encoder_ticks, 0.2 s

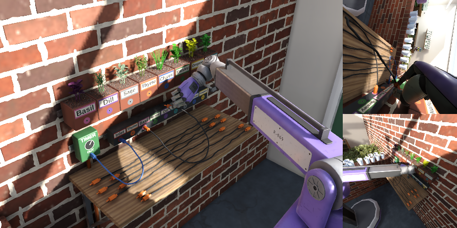R joints 28 89 239 59 -102 -166, 751 -160 199, 67 43 -60, -57 82 -4, 0, tips 18 37 122, 16 61 122, 7 33 70, -8 29 64, -17 31 57. Torso joints 693. Base. Camera -41 696 878, 58 -62 -53, -73 -68 0
2362,3058,239,2715,887,158,0,18,37,122,16,61,122,7,33,70,-8,29,64,-17,31,57,693,0,0,2048

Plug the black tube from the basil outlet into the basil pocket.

2362,3049,239,2714,892,151,0,18,53,115,18,46,118,7,33,71,-8,29,62,-17,31,57,713,0,0,2048
